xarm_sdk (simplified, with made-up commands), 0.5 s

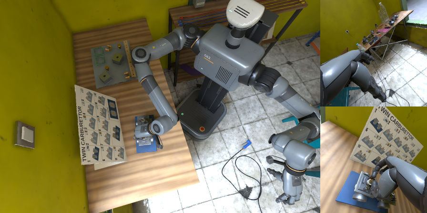R 627 -84 120, 0 0 -100, 60 -80 0, 0, tips 15 34 108, 25 55 109, 6 45 64, -14 43 57. L 424 510 238, 1 -1 -100, -64 -77 0, 96, tips 17 13 122, 29 -106 123, 6 -107 125, -18 -107 121. Base. Camera 710 148 1064, -27 -28 -92, -65 76 -3
right.set_servo_cartesian([627.0, -83.8, 120.3, -179.9, 0.0, 36.6])
right.set_gripper_position(0)
right.move_thumb(15.4, 33.8, 107.7)
right.move_index(24.7, 55.1, 109.3)
right.move_middle(5.6, 44.7, 63.8)
right.move_ring(-13.5, 42.5, 57.0)
left.set_servo_cartesian([423.6, 509.8, 237.8, 180.0, -0.4, -39.7])
left.set_gripper_position(850)
left.move_thumb(16.9, 12.6, 122.0)
left.move_index(29.1, -106.0, 123.5)
left.move_middle(5.6, -106.9, 124.6)
left.move_ring(-18.0, -107.0, 121.0)
base.move(0.0, 0.0, 0.0)

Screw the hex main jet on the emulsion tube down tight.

right.set_servo_cartesian([630.8, -84.0, 119.7, -179.9, 0.0, 102.7])
right.set_gripper_position(20)
right.move_thumb(16.3, 32.1, 107.6)
right.move_index(24.7, 59.1, 109.3)
right.move_middle(5.6, 43.5, 71.2)
right.move_ring(-13.5, 41.3, 62.4)
left.set_servo_cartesian([423.2, 508.9, 238.4, 180.1, -0.4, -39.7])
base.move(-0.1, 0.0, 0.0)
